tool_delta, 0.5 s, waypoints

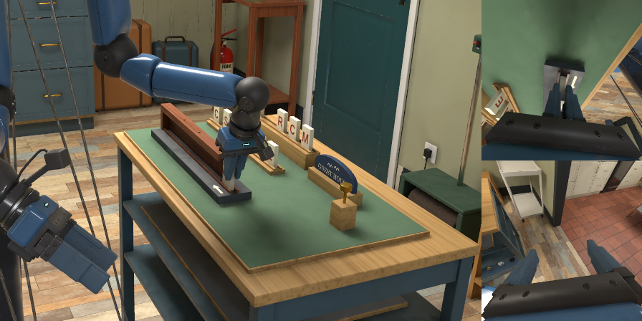R -164 497 818, 80 58 -11, 7 -28 -96, 94. L 8 640 1494, -16 93 33, -90 0 -43, 11. Base. Camera 720, 2 38 93, 100 -4 0

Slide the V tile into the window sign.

R501500500500500500500 L477500509499500500517 B500500500
